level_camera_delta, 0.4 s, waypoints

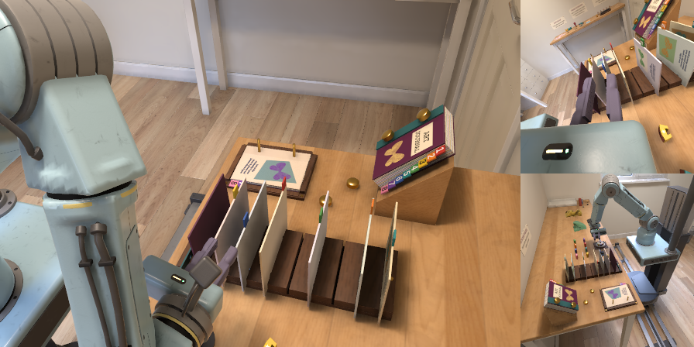R -70 439 339, 42 4 91, 89 15 -42, 18. Base. Camera 611, -4 66 75, 100 6 0

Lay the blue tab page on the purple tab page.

R511563539481482490500
